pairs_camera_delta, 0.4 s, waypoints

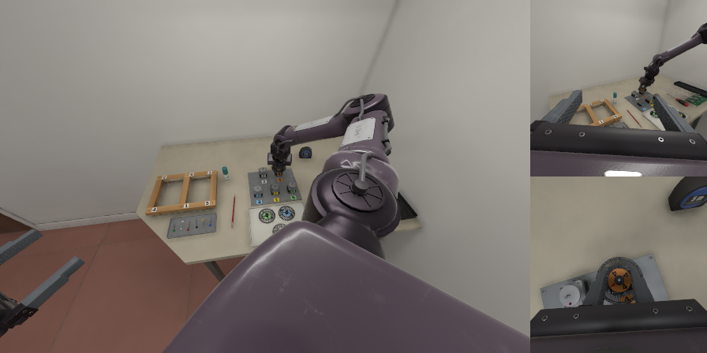R 71 -60 920, 4 22 97, 100 5 -6, 36. L -392 136 324, 39 -63 67, 92 34 -22, 110. Camera 716, 0 -67 -74

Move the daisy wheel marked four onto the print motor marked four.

R: position x=+0 y=-2 z=-4 rotation rx=+0.1 ry=-0.1 rz=+0.0 grip=+8 | L: position x=+0 y=+0 z=-1 rotation rx=+0.1 ry=+0.0 rz=+0.0
